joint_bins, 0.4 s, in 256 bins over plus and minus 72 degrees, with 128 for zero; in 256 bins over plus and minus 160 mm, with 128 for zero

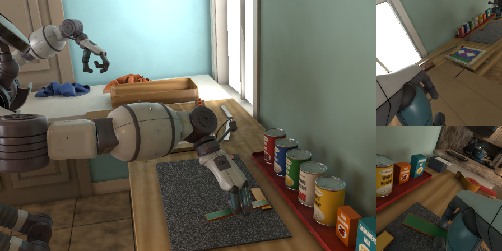R joints 144 70 -116 91 57 -85 113, 776 -655 50, 17 -1 -99, 8 -100 2, 11, tips 24 35 134, 26 78 135, 9 55 84. L joints 148 104 -86 127 110 -76 5, 480 441 221, -7 -16 -98, -91 41 0, 19, tips 25 -31 133, 25 -86 135, 9 -54 93. Torso joints 294. Camera 448 -1509 641, 22 91 -35, 97 -26 -6

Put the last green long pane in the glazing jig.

129 135 130 149 123 147 101 0 128 130 127 129 126 127 128 128 127 128 128 128 128 128 128 128 40 128 128 128 128 128 128 128 128 128 130
